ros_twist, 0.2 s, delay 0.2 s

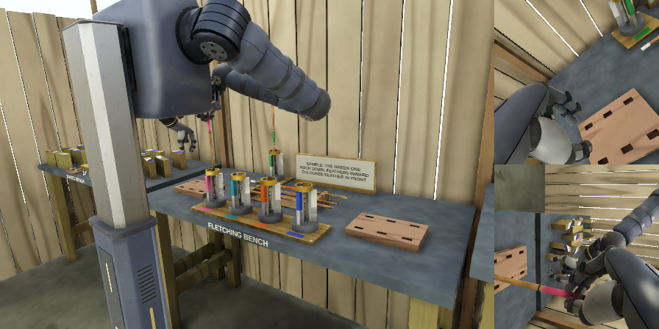R 334 171 1122, 62 42 -67, -56 83 0, 4, tips 15 36 125, 24 55 126, 6 55 125, -10 42 58, -22 41 53. L 392 405 966, 1 1 -100, -100 -6 -1, 28, tips 15 -25 125, 24 -68 126, 6 -69 126, -10 -40 66, -22 -39 60. Base. Camera -421 -744 1221, 70 67 -24, 68 -73 -6

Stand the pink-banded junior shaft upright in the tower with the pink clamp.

right_twist: {linear: {x: -0.003, y: -0.003, z: -0.019}, angular: {x: 0.00, y: 0.00, z: 0.00}}
right_gripper: {position: 0.000}
right_thumb: {thumb_x: 0.000, thumb_y: 0.000, thumb_z: 0.000}
right_index: {index_x: 0.000, index_y: 0.000, index_z: 0.000}
right_middle: {middle_x: 0.000, middle_y: 0.000, middle_z: 0.000}
right_ring: {ring_x: 0.000, ring_y: 0.000, ring_z: 0.000}
right_little: {little_x: 0.000, little_y: 0.000, little_z: 0.000}
left_twist: {linear: {x: 0.000, y: 0.000, z: 0.000}, angular: {x: 0.00, y: 0.00, z: 0.00}}
left_gripper: {position: 0.028}
left_thumb: {thumb_x: 0.000, thumb_y: 0.000, thumb_z: 0.000}
left_index: {index_x: 0.000, index_y: 0.000, index_z: 0.000}
left_middle: {middle_x: 0.000, middle_y: 0.000, middle_z: 0.000}
left_ring: {ring_x: 0.000, ring_y: 0.000, ring_z: 0.000}
left_little: {little_x: 0.000, little_y: 0.000, little_z: 0.000}
cmd_vel: {linear: {x: 0.000, y: 0.000}, angular: {z: 0.00}}
